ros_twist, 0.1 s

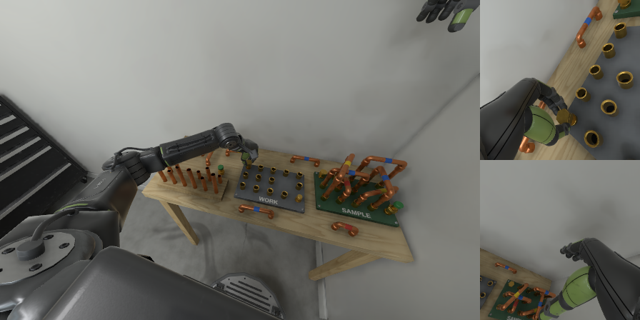R 552 -180 522, -1 0 -100, 100 -4 0, 96, tips 15 -12 123, 21 106 124, 4 106 125, -13 107 122, -28 104 102. L 552 141 39, 0 2 -100, -91 42 1, 18, tips 14 -29 124, 23 -63 125, 6 -62 125, -10 -43 56, -22 -42 51. Base. Camera 99 27 559, 64 22 -74, 32 -95 0

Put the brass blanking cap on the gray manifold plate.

right_twist: {linear: {x: 0.000, y: 0.000, z: 0.000}, angular: {x: 0.00, y: 0.00, z: 0.00}}
right_gripper: {position: 0.096}
right_thumb: {thumb_x: 0.000, thumb_y: 0.000, thumb_z: 0.000}
right_index: {index_x: 0.000, index_y: 0.000, index_z: 0.000}
right_middle: {middle_x: 0.000, middle_y: 0.000, middle_z: 0.000}
right_ring: {ring_x: 0.000, ring_y: 0.000, ring_z: 0.000}
right_little: {little_x: 0.000, little_y: 0.000, little_z: 0.000}
left_twist: {linear: {x: 0.001, y: -0.004, z: 0.000}, angular: {x: 0.00, y: 0.05, z: -1.58}}
left_gripper: {position: 0.004}
left_thumb: {thumb_x: 0.000, thumb_y: 0.000, thumb_z: 0.000}
left_index: {index_x: 0.000, index_y: 0.000, index_z: 0.000}
left_middle: {middle_x: 0.000, middle_y: 0.000, middle_z: 0.000}
left_ring: {ring_x: 0.000, ring_y: 0.000, ring_z: 0.000}
left_little: {little_x: 0.000, little_y: 0.000, little_z: 0.000}
cmd_vel: {linear: {x: 0.000, y: 0.000}, angular: {z: 0.00}}
